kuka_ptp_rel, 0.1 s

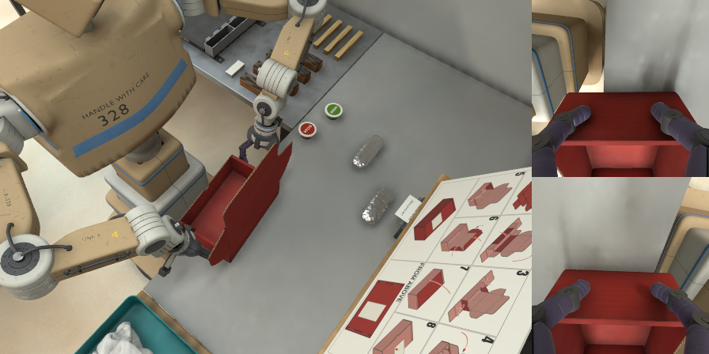R joints 90 27 -101 100 -64 4 -25, 380 -130 61, -4 27 -96, -99 -12 0, 65, tips 0 -41 146, 0 41 147. L joints 92 33 -104 114 -61 -4 -3, 348 149 60, 3 -27 -96, 99 14 -1, 65, tips 0 41 146, 0 -40 147. Torso joints 476. Base. Camera 736 -281 1070, -30 37 -88, 77 63 -1

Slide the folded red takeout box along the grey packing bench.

R: PTP_REL {A1 -0.29, A2 0.23, A3 0.04, A4 -0.53, A5 0.39, A6 -0.26, A7 0.19}
R: GRIP(64.1)
R: SET_index({index_x 0.0, index_y -1.5, index_z -0.1})
L: PTP_REL {A1 0.11, A2 -1.05, A3 -0.20, A4 -2.82, A5 0.29, A6 1.59, A7 -2.30}
L: GRIP(64.4)
